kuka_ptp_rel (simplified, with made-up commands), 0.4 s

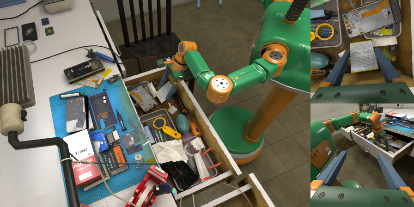R joints 83 47 -57 71 -32 94 -49, 360 -77 288, -26 92 -30, 95 17 -27, 80. L joints 86 56 -84 104 -114 94 92, 424 276 73, 26 26 -93, 71 -70 0, 63. Torso joints 589. Camera 235 819 836, 22 -51 -83, -92 -38 -1

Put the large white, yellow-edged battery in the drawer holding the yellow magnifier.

L: PTP_REL {A1 -4.92, A2 -0.90, A3 -0.88, A4 -5.74, A5 0.53, A6 -5.80, A7 -2.93}
L: GRIP(57.3)
